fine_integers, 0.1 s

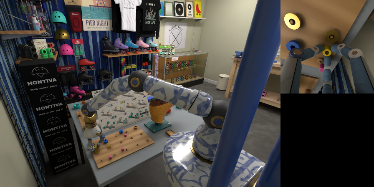R 531 368 783, 0 0 -100, 15 99 0, 22, tips 0 -19 146, 16 9 147, -17 10 146. Base. Camera -185 500 1424, 77 -49 -40, -53 -85 0
53066,36768,78311,-2306,-31279,-46,2179,0,-1896,14629,1577,918,14701,-1669,1003,14640,0,0,0

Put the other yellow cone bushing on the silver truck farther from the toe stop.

53083,36754,78277,-2306,-31280,-39,402,0,-1496,14629,1077,618,14601,-1269,703,14640,-4,1,-4
